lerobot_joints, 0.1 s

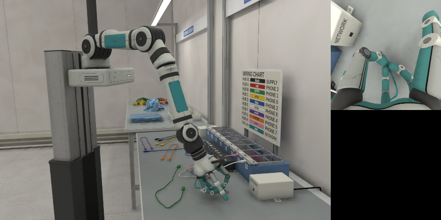R joints 25 82 77 118 14 38, 671 -221 885, 49 1 -87, -87 -2 -49, 11, tips 0 -11 131, 105 -34 135, 9 10 133, -10 11 133, -104 -34 137. Torso joints 994. Base. Camera 758 -1249 1366, -27 95 -16, 96 27 -3
{"j1.pos": 24.7, "j2.pos": 82.4, "j3.pos": 77.0, "j4.pos": 118.3, "j5.pos": 14.1, "j6.pos": 37.9, "grip.pos": 7, "thumb_x.pos": 0.0, "thumb_y.pos": -11.4, "thumb_z.pos": 131.3, "index_x.pos": 105.2, "index_y.pos": -34.3, "index_z.pos": 135.4, "middle_x.pos": 9.2, "middle_y.pos": 10.4, "middle_z.pos": 132.6, "ring_x.pos": -9.7, "ring_y.pos": 11.5, "ring_z.pos": 132.5, "little_x.pos": -103.9, "little_y.pos": -33.7, "little_z.pos": 136.7, "t1.pos": 994.5, "forward.pos": 0.0, "left.pos": 0.0, "turn_left.pos": 0.0}

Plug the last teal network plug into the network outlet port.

{"j1.pos": 24.9, "j2.pos": 83.5, "j3.pos": 74.2, "j4.pos": 106.3, "j5.pos": 16.0, "j6.pos": 45.3, "grip.pos": 6, "thumb_x.pos": 0.0, "thumb_y.pos": -12.1, "thumb_z.pos": 131.9, "index_x.pos": 107.6, "index_y.pos": -35.2, "index_z.pos": 133.5, "middle_x.pos": 7.2, "middle_y.pos": 10.1, "middle_z.pos": 131.8, "ring_x.pos": -8.1, "ring_y.pos": 11.2, "ring_z.pos": 131.7, "little_x.pos": -108.2, "little_y.pos": -34.6, "little_z.pos": 133.3, "t1.pos": 994.5, "forward.pos": -0.1, "left.pos": 0.2, "turn_left.pos": 0.0}
